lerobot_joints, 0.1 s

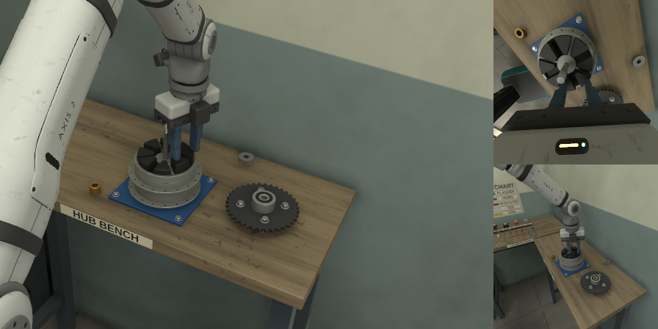R joints -21 46 87 0 46 121, 632 223 937, 1 1 -100, 98 -17 1, 35. Torso joints 566. Camera -81 -366 1581, 69 43 -59, 59 -80 11
{"j1.pos": -21.2, "j2.pos": 46.0, "j3.pos": 87.2, "j4.pos": 0.4, "j5.pos": 45.8, "j6.pos": 120.9, "grip.pos": 32, "t1.pos": 565.7}

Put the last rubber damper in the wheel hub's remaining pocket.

{"j1.pos": -21.2, "j2.pos": 47.7, "j3.pos": 86.5, "j4.pos": 0.1, "j5.pos": 45.8, "j6.pos": 120.1, "grip.pos": 32, "t1.pos": 565.7}
